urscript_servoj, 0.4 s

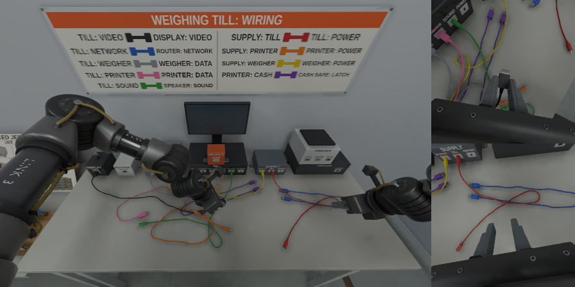R joints 98 81 -113 133 -57 -25 -56, 414 -427 148, 41 7 -91, 17 -99 0, 30. L joints 92 12 -120 115 -35 -25 -65, 450 -18 101, 21 -46 -86, -91 -42 0, 19. Torso joints 779. Base. Head 0 42. Camera 134 0 681, 74 0 -67, 0 -100 0
servoj([1.7057, 1.4210, -1.9756, 2.3126, -0.9913, -0.4283, -0.9815]) # right
rq_move(186) # right
servoj([1.6045, 0.2173, -2.0922, 2.0039, -0.6043, -0.4435, -1.1287]) # left
rq_move(211) # left
set_torso([0.779])
set_base([0.000, 0.000, 0.0000])
set_head([-0.0002, 0.7372])

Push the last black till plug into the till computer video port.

servoj([1.7069, 1.4200, -1.9749, 2.3134, -0.9942, -0.4281, -0.9786]) # right
servoj([1.6556, 0.3031, -2.1156, 2.0595, -0.6888, -0.5458, -0.8299]) # left
rq_move(255) # left
set_base([0.000, 0.000, 0.0001])
